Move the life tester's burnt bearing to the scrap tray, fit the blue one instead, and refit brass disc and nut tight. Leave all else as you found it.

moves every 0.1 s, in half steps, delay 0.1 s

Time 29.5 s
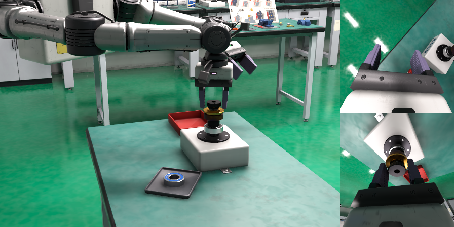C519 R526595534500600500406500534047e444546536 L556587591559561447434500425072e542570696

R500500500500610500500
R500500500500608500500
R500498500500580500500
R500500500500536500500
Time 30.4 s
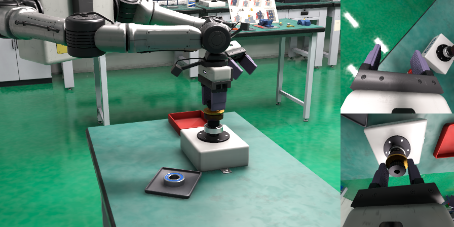C519 R526595534500600500467500594046e444547536 L556587591559561447434500425072e542570696

hold
hold
hold
R500500500500498500500
R500500500500470500500
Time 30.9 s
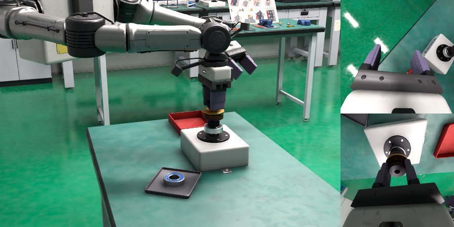C519 R526595534500600500467500594036e444547536 L556587591559561447434500425072e542570696

R500500500500428500490
R500500502500400500500
R500500502500392500500
R498500502500392500500
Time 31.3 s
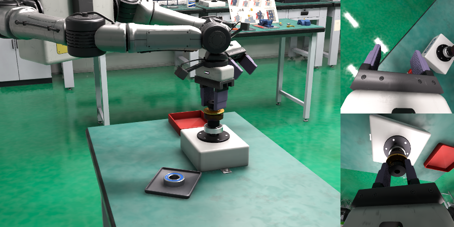C519 R526595534500600500421500562036e444547536 L556587591559561447434500425072e542570696

R498500502500392500500
R498500502500392500500
R498500502500392500500
R498500502500392500500
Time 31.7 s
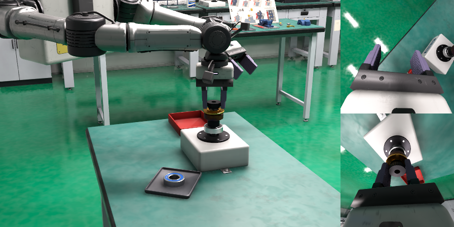C519 R526595534500600500401500485036e444547536 L556587591559561447434500425072e542570696

R498500502500392500500
R498500502500390500500
R498500502500390500500
R498500502500390500500
